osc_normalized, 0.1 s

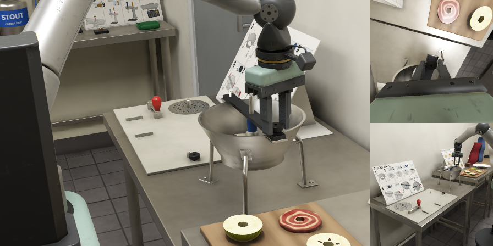R 57 -483 994, 0 0 -100, -33 94 0, 33. Base. Camera -955 -28 1434, 90 -24 -36, -29 -96 -7

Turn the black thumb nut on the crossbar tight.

[-0.001, 0.000, 0.002, 0.001, 0.002, 0.335, 0.40, 0.000, 0.000, 0.000]
